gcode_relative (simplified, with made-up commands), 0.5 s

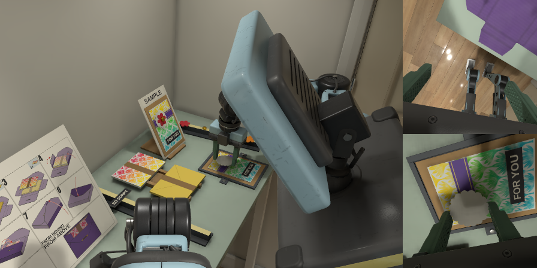R 336 -498 43, 1 -1 -100, -95 31 -1, 55. L 382 202 208, 0 0 -100, 0 -100 0, 110. Base. Camera 299 577 795, 9 -84 -53, -99 -15 6

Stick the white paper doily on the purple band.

T1 G91 G1 X-2.5 Y-0.4 Z-14.0 A0.0 B0.0 C-1.0 S50.0
